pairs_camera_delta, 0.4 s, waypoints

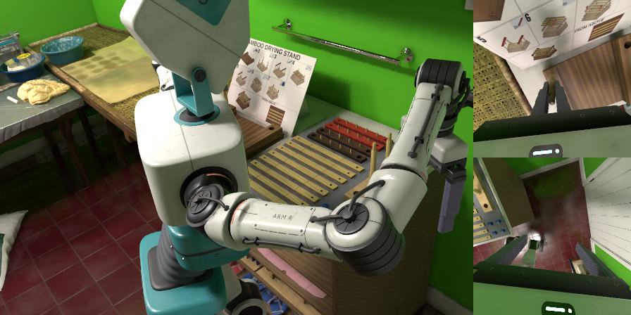R 359 86 871, 13 82 56, 24 52 -82, 128. L -54 -285 1819, 13 82 56, 42 47 -78, 15. Base. Camera 923, -13 -82 -56

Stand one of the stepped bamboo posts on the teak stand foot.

R: position x=+0 y=+0 z=+0 | L: position x=+5 y=+26 z=+18 rotation rx=-0.2 ry=+0.2 rz=-0.2 grip=-15 | base forward=+0 left=+0 turn_left=+0.0
